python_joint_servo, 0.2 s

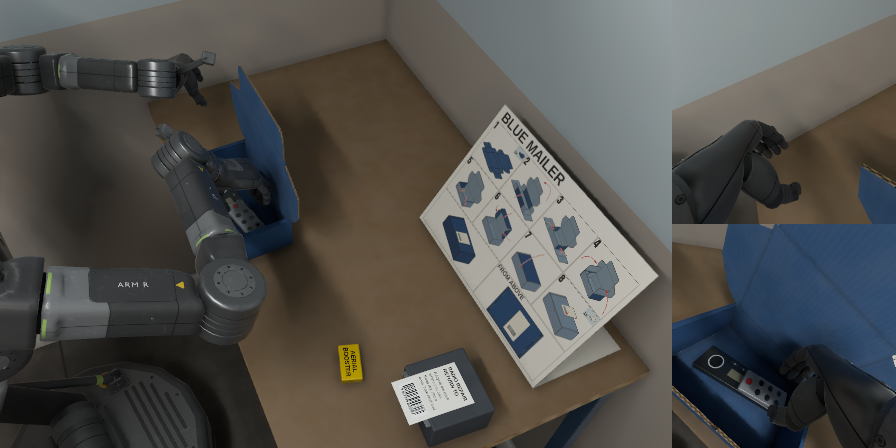R joints 68 24 -85 105 33 -84 80, 473 -24 954, 0 0 -100, 100 3 0, 49, tips 15 15 125, 21 79 126, 4 79 126, -13 79 122, -27 81 110. L joints 52 36 -60 100 9 -108 117, 547 278 991, 37 7 -92, -30 -93 -20, 52, tips 15 -13 124, 21 -80 126, 4 -80 125, -13 -80 121, -28 -82 109. Torso joints 385. Base. Camera 139 -826 1941, 36 51 -78, 82 -57 0
right.servo_j([1.184, 0.419, -1.485, 1.832, 0.574, -1.458, 1.392])
right.gripper.move(0.049)
right.move_thumb(0.015, 0.015, 0.125)
right.move_index(0.021, 0.079, 0.126)
right.move_middle(0.004, 0.079, 0.126)
right.move_ring(-0.013, 0.079, 0.122)
right.move_little(-0.027, 0.081, 0.110)
left.servo_j([0.915, 0.627, -1.049, 1.744, 0.150, -1.890, 2.038])
left.gripper.move(0.052)
left.move_thumb(0.015, -0.013, 0.124)
left.move_index(0.021, -0.080, 0.126)
left.move_middle(0.004, -0.080, 0.125)
left.move_ring(-0.013, -0.080, 0.121)
left.move_little(-0.028, -0.082, 0.109)
torso.move(0.385)
base.move(0.000, 0.000, 0.000)

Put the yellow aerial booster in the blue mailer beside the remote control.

right.servo_j([1.220, 0.497, -1.464, 1.948, 0.619, -1.546, 1.451])
right.move_thumb(0.015, 0.016, 0.125)
right.move_index(0.021, 0.078, 0.126)
left.move_ring(-0.013, -0.081, 0.121)
left.move_little(-0.028, -0.083, 0.109)
